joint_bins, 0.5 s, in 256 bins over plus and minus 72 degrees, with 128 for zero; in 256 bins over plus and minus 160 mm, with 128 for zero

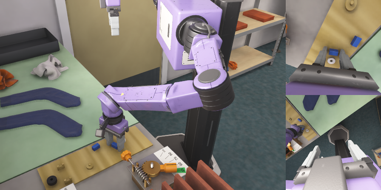R joints 136 8 81 94 102 105 -133, 352 70 364, 0 0 -100, 0 -100 0, 94. L joints 97 82 59 120 -78 -81 -72, 394 356 23, 0 0 -100, 72 -70 0, 41. Torso joints 729. Base. Camera 419 1063 749, -15 -80 -58, -98 18 0

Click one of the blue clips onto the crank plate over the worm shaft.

128 128 128 128 128 128 128 255 131 130 129 130 132 123 133 0 128 128 128 128
